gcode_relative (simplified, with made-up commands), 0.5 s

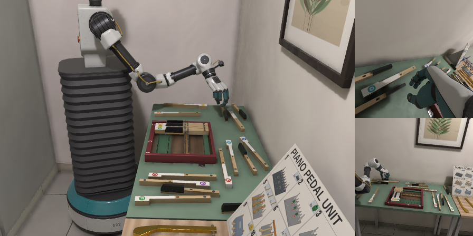R 552 -418 94, 8 -2 -100, 33 -94 5, 19, tips 15 30 125, 24 64 126, 6 64 126, -10 41 66, -22 39 60. Base. Camera -83 -1725 665, 27 87 -42, 96 -29 2

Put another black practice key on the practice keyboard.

G91 G1 X84.3 Y54.6 Z-2.1 A-0.7 B2.4 C39.0 S19.4
